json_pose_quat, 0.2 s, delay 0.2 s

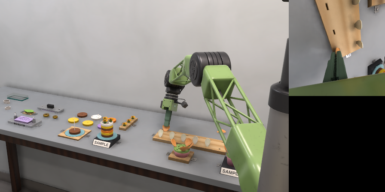R 1046 70 29, -32 21 -92, -77 50 38, 3. Base. Camera -390 433 695, 93 -16 -32, -17 -99 2
{"arm": {"position": [1.046, 0.070, 0.029], "rotation": [0.090, 0.468, -0.862, -0.174], "gripper": 0.003}, "base": [0.000, 0.000, 0.000]}

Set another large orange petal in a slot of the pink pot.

{"arm": {"position": [1.035, 0.071, 0.056], "rotation": [0.084, 0.510, -0.842, -0.157], "gripper": 0.000}}
